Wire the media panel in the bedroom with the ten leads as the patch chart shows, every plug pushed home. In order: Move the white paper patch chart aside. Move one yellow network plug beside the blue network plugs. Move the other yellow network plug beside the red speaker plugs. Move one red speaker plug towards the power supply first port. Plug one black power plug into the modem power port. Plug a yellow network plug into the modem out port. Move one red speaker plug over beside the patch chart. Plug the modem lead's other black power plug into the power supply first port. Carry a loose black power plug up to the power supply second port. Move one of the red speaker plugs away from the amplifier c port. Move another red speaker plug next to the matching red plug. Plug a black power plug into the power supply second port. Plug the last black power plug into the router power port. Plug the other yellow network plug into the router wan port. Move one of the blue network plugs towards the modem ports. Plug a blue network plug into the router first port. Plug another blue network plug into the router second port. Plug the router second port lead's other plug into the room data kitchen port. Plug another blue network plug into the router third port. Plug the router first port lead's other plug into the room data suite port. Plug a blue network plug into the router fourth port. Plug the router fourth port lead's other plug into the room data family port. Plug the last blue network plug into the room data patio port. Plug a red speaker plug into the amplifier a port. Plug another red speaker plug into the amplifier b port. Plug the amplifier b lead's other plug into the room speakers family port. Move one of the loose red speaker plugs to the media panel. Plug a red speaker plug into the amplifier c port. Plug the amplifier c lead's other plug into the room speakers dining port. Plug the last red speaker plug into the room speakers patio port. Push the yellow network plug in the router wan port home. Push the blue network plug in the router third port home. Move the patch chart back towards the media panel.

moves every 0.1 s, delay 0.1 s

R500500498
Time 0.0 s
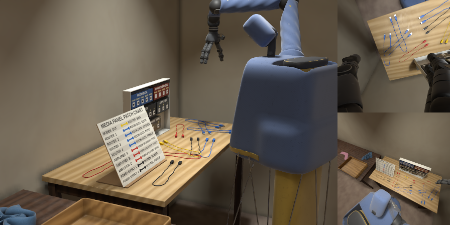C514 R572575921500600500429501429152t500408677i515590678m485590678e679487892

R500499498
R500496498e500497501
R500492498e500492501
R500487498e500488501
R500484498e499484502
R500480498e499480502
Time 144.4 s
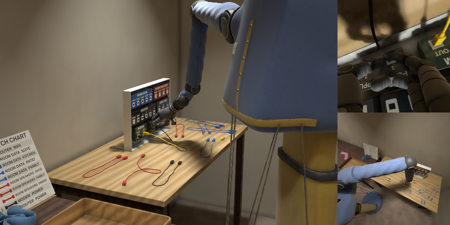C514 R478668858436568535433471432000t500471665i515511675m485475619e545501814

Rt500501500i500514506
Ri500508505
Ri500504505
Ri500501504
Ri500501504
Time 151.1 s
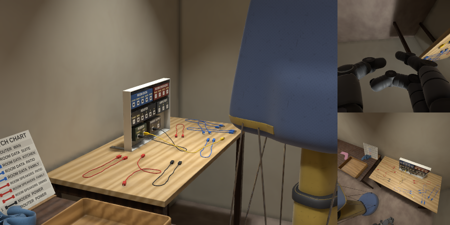C514 R660661780494572569410467527000t500472665i515513678m485475619e732511751

R434502486499503502500
R435502487499502502500
R439502487499502503500
R442501488499502503500
R451502488499502502500
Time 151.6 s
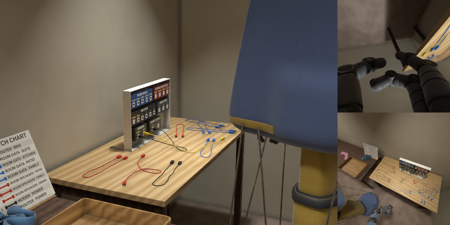C514 R623662774494573568413464532000t500472665i515513678m485475619e727545751

R462502490
R469502491499501501500t500499500e501538486
R471502491499501502500e505546474
R470502491499502501500e505562465
R464504490499502501500e494569466
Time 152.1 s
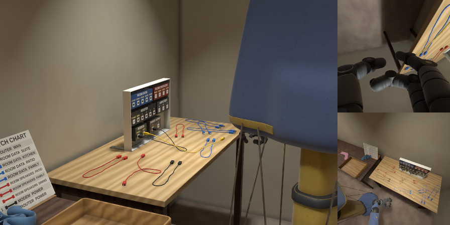C514 R605662771494574567414462534000t500471665i515513678m485475619e724561748

R458504489499502501500e480561478
R451502490500502502500e467553490
R442502489500503502500e457555493
R436503487499503502500e448557493
R434503486499503502500e443553493
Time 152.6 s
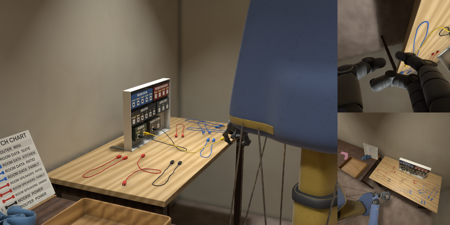C514 R582664766495575566417461539000t500471665i515513678m485475619e711594738

R434503485499502502500e440546494
R434502486499502503500e438539496
R434502486499503503500e436535495
R434502487499503502500e435530495
R434503486498502502500e435525495
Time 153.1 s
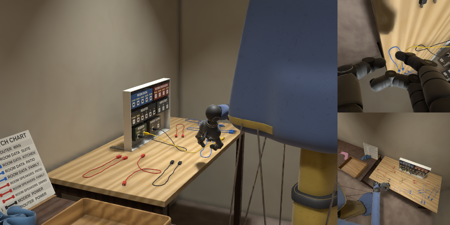C514 R543665759496576565421458544000t500471665i515513678m485475619e670620736

R434505486498502503500e436520495
R442511488499502503500e444514496
R458520491
R476526494
R491523497500500501500
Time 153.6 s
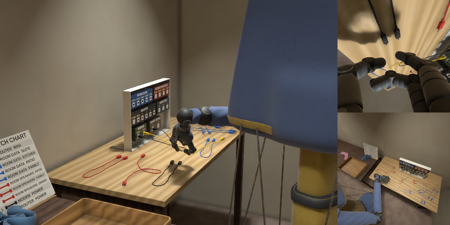C514 R515672754496577564424457548000t500471665i515513678m485475619e643626736

R498516498
R500508498
R500503498
hold
hold
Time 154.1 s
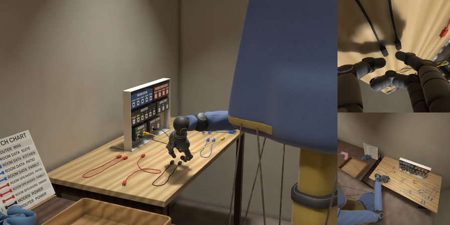C514 R513677754496577564424456548000t500471665i515513678m485475619e643625736

hold
hold
R501500499
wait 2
R500500499
hold
Rt500501503
Rt500501504
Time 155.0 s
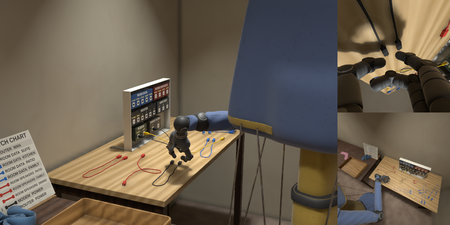C514 R514677754496577563424456548000t500471665i515513678m485475619e643625736

hold
Rt500500502
hold
Rt500500501
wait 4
R502505497
R504509496500501500500
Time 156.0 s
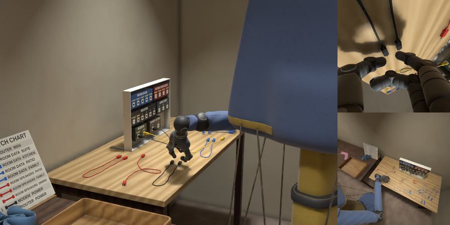C514 R514677754496577563424456548000t500471670i515513678m485475619e643625736

R504511496
R503511497
R502508498
R501504498
R501502498
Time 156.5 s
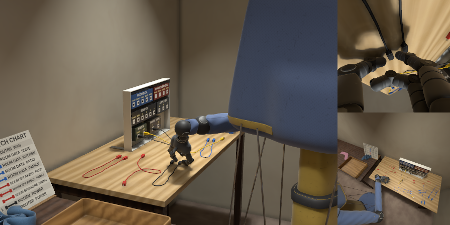C514 R515682753496577563424456549000t500472670i515513678m485475619e644624737

R501503498
hold
R500502499
hold
Rt500500499
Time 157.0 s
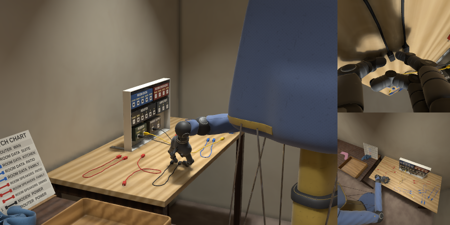C514 R516683753496577563424456549000t500472670i515513678m485475619e644624737

Rt500502496
Rt500500496
Rt500501498
R499501498t500500501
Rt500499503
Rt500499503
Rt500499502
